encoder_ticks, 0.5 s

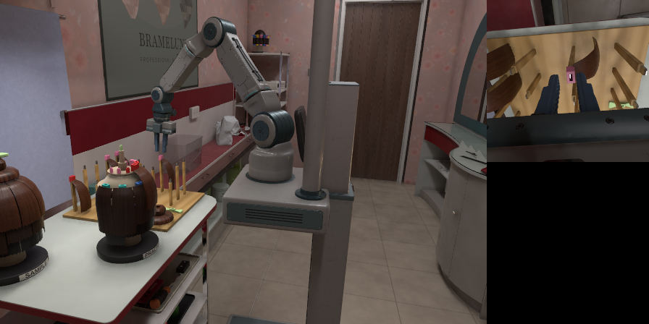R joints 31 33 9 103 -5 40 73, 544 -208 999, 8 0 -100, -100 5 -8, 22. Torso joints 597. Base. Camera -76 1142 1355, 19 -94 -27, -98 -20 2
2397,2428,2147,3215,1996,2505,2878,22,597,0,0,2048

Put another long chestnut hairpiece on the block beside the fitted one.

2392,2452,2141,3231,1992,2460,2876,22,597,0,0,2048
